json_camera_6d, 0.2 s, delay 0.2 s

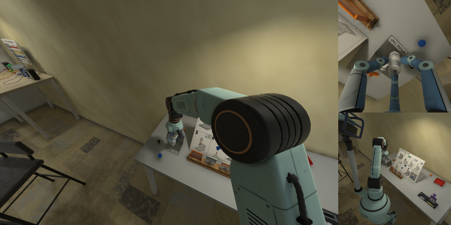R 26 151 675, -1 76 64, -98 -12 13, 32, tips 0 -24 147, 21 12 146, -21 12 147. Base. Camera 666, 0 -76 -65
{"arm": {"position": [0.026, 0.151, 0.675], "rotation": [-0.176, 0.633, -0.754, -0.984, -0.120, 0.130], "gripper": 0.032, "thumb": [0.000, -0.024, 0.147], "index": [0.021, 0.012, 0.146], "middle": [-0.021, 0.012, 0.147]}, "base": [0.000, 0.000, 0.000]}

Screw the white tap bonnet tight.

{"arm": {"position": [0.026, 0.151, 0.676], "rotation": [0.620, 0.503, -0.601, -0.784, 0.395, -0.478], "gripper": 0.032, "thumb": [0.000, -0.024, 0.147], "index": [0.021, 0.012, 0.146], "middle": [-0.022, 0.012, 0.147]}, "base": [0.000, 0.000, -0.001]}
